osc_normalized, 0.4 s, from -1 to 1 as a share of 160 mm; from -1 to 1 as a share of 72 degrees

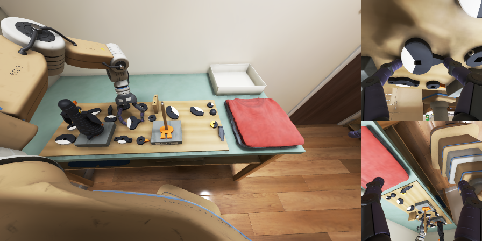R 322 -318 1041, 5 26 -96, -98 18 0, 126, tips 0 -74 146, 0 74 147. L 369 386 805, -33 -22 -92, 57 -82 -1, 71, tips 0 46 146, 0 -42 146. Base. Head 20 52. Camera 97 25 1297, 58 21 -79, 34 -94 0

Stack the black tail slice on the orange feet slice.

[0.002, 0.003, 0.000, 0.000, 0.000, 0.000, -1.00, 0.000, 0.000, 0.000, 0.000, 0.000, 0.000, 0.001, -0.012, 0.099, 0.001, 0.000, 0.006, 0.21, 0.000, -0.199, -0.054, 0.000, 0.252, -0.111, 0.000, 0.000, 0.000, 0.000, 0.000]
